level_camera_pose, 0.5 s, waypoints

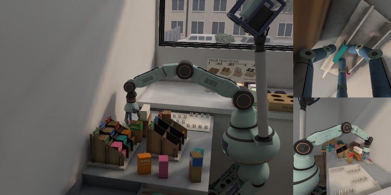R -84 715 1781, 5 100 -1, -97 5 23, 29, tips 0 -23 147, 19 11 146, -19 11 147. Base. Camera 750, 0 29 96, 100 -1 0
R479679695505600499403505523029t500500500i500500500m500500500 B500500500

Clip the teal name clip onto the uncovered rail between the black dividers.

R479679695504600499403505523011t500511500i493496500m508495500
